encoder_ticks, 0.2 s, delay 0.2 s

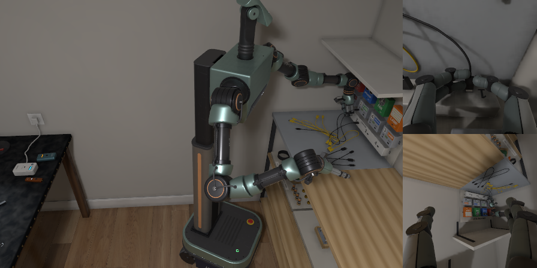R joints 11 40 121 85 -80 -127, 475 -178 286, 30 76 -58, -93 36 0, 126, tips 0 -75 146, 12 74 147, -12 74 147. L joints 33 44 42 36 -76 -91, 513 657 43, 14 9 -99, -50 86 0, 7, tips 0 14 129, 12 -8 130, -12 -13 131. Torso joints 799. Base. Camera 431 -1172 1096, -36 71 -60, 90 44 0
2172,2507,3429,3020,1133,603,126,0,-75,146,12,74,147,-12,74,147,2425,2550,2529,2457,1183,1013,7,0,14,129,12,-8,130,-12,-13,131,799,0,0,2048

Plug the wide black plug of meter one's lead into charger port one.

2176,2498,3425,3013,1125,603,126,0,-75,146,12,74,147,-12,74,147,2453,2544,2495,2441,1193,998,0,0,-6,115,12,8,120,-12,4,120,799,0,0,2048
